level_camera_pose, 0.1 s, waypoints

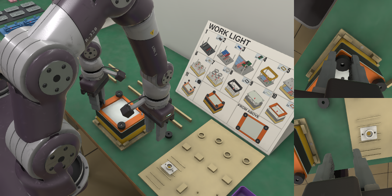R 22 623 539, 0 100 1, 66 1 -75, 34. L -167 646 684, 0 100 0, 37 0 93, 25. Base. Camera 1543, 0 67 74, 100 0 0
R506656385500600501566501425034 L458662421500600500537500593025 B500500500

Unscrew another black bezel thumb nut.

L458662421501600500510500599035 B501500500
